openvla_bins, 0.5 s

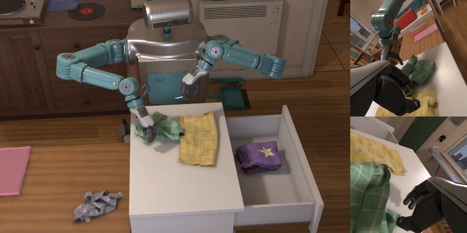R -111 79 1980, 2 76 65, 54 54 -65, 28, tips 15 25 125, 21 69 125, 4 69 125. L 67 -94 2054, 2 76 65, 84 -36 40, 24, tips 15 -27 124, 21 -66 126, 4 -66 125. Base. Camera 1600, -2 -76 -65

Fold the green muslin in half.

130 143 141 128 128 128 76 128 128 128 128 128 128 128 128 128 128 128 128 128 128 128 65 128 128 128 128 128 128 128 128 128 128 128 128
